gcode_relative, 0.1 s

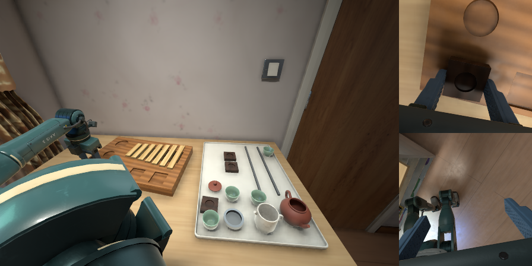R 336 -344 1115, 0 0 -100, 0 -100 0, 110. L 67 735 864, 2 13 -99, 59 -80 -9, 55. Base. Head 50 29. Camera 88 69 1269, 57 67 -48, 76 -65 0

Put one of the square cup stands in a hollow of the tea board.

T2 G91 G1 X-0.5 Y-1.2 Z-1.1 A0.0 B0.0 C0.0 S45.3
